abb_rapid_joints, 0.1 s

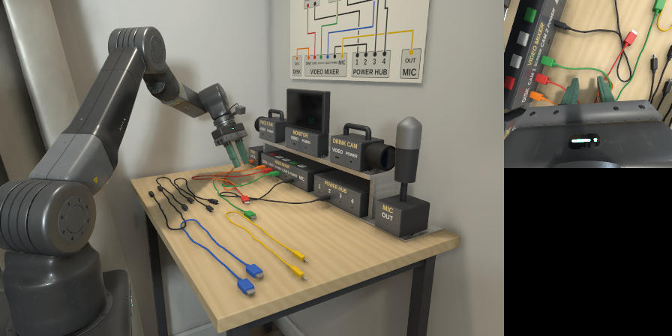R joints -57 59 50 -25 83 120, 532 457 79, 25 -37 -89, -84 -55 -1, 35. Torso joints 369. Base. Camera 207 -629 375, 30 91 -27, 95 -32 -3
MoveAbsJ [-57.3,58.7,49.6,-24.5,83.4,119.5], vmax, fine, tool0;
g_MoveTo 34.8;
Set_torso [369.3];
Set_base [0.0,0.0,0.0];

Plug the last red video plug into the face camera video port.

MoveAbsJ [-54.9,56.0,54.2,-20.8,87.1,132.3], vmax, fine, tool0;
Set_base [0.2,0.1,0.0];
